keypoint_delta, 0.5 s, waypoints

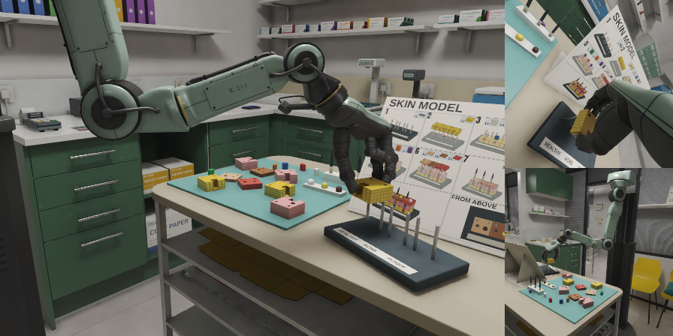R 226 224 714, 16 94 -31, 89 0 45, 51, tips 20 20 149, 30 89 150, 8 89 150, -13 51 67. Base. Camera 347, 0 27 96, 100 -1 0

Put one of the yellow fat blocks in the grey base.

R498517503516499501490499490t501520496i499490498m500490497r500499501 B500500500
